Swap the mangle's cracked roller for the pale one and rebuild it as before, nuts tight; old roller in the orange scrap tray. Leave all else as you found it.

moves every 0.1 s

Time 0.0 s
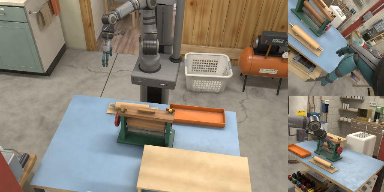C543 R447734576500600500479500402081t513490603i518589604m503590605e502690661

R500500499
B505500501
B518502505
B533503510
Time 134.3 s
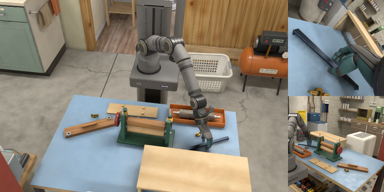C543 R573785473500600500531500405028t513520605i520560605m505561605e534699559

Rt500503500i500498500m500498500
Rt500499500m500499500
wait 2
Rt500504500i500495500m500495500
hold
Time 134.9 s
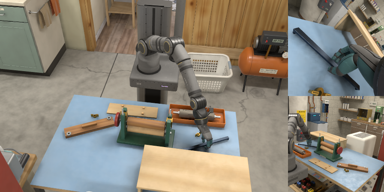C543 R573786473500600500531500405023t513522604i520557606m505557605e534699558

Ri500494500m500495500
Rt500504500i500494500m500495500
Rt500504500i500494500m500495500
Ri500499499m500495500
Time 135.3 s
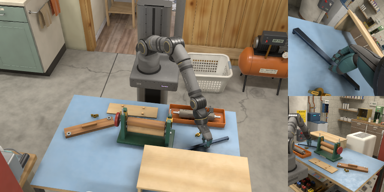C543 R573786473500600500531500405012t513526605i520550606m505550606e534699558

Rt500501500i500497499m500499500
Rt500505499i499496499m500499499
Rt500509497i499493498m500497498
Rt501510497m500496498
Rt501510497i499493498m500495498
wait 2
R499490500
R498478500
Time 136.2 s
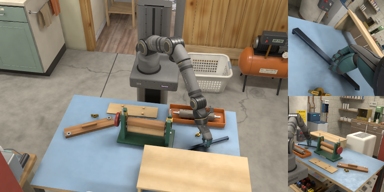C543 R573786473500600500531500405010t513527604i521549606m506550605e534699559

R498458500
R496442501
R492429501501501500500
R487422502502503500500e488470520
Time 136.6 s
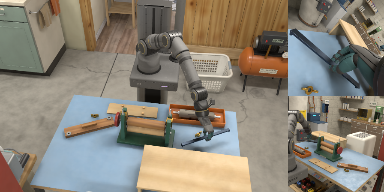C543 R572770473500600500531500405010t513527605i521549606m506550605e530691563

R479421503503504500500
R473422505503505500500
R462427506504507500500
R453432507505509500500
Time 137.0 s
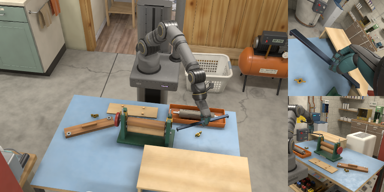C543 R563744475501600503526503403010t513527605i521549606m506550605e525681569

R443441508507512501500
R435451510508513501500
R427464511509515501500
R422476512509515501500
